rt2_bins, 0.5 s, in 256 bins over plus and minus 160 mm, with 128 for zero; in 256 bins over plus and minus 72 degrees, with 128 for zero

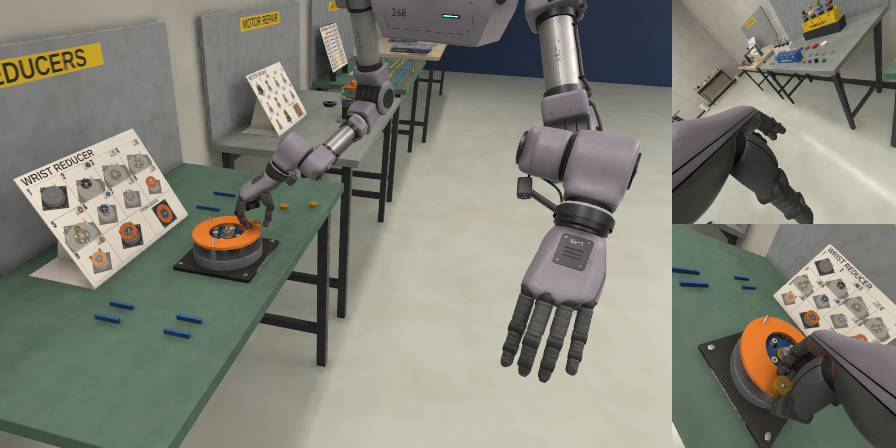R 294 -329 94, -1 0 -100, 67 -74 -1, 31, tips 15 24 125, 22 69 126, 5 70 126, -12 41 60, -27 38 55. L 592 425 300, 0 0 -100, -100 0 0, 96, tips 15 12 123, 26 -105 124, 5 -106 125, -16 -106 122, -40 -102 103. Base. Camera 1125 490 692, -73 -50 -46, -57 82 3

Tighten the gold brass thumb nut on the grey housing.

0 127 128 128 128 128 229 173 128 128 128 128 128 128 128 128 127 128 127 130 128 128 129 128 128 128 128 128 128 0 128 128 128 128 128 128 128 128 128 128 128 128 128 128 128 128 128 128
